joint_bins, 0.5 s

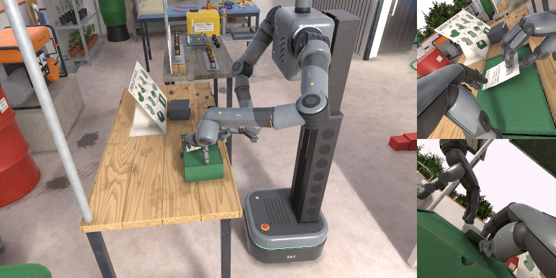R joints 40 6 -105 72 -49 -88 122, 449 158 903, 77 12 -62, 62 9 78, 4, tips 19 46 121, 25 66 124, 6 68 124, -14 68 121. L joints 14 69 -32 104 102 -46 -47, 500 265 916, -2 -16 -99, -50 86 -13, 96, tips 16 13 122, 29 -106 123, 6 -107 125, -18 -107 121. Torso joints 773. Base. Camera 495 1281 1655, -3 -83 -55, -100 6 -3

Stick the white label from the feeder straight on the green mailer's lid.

128 127 128 127 128 128 128 30 126 121 130 128 128 128 128 128 128 128 128 128 126 137 130 131 129 106 85 255 128 128 128 128 128 128 128 128 128 128 128 128 128 128 128 128
